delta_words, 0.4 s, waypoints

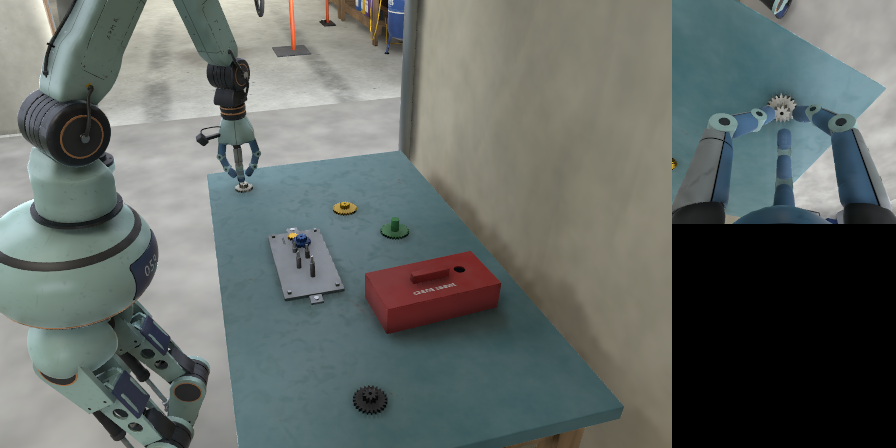R -248 605 1239, 1 100 -1, -16 1 99, 24, tips 0 -20 146, 17 10 146, -17 10 146. Base. Camera 648, -1 52 85, 100 2 0

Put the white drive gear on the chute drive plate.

R right 4 down 23 near 1 tipaway 0t500500500i500500500m500500500 B500500500
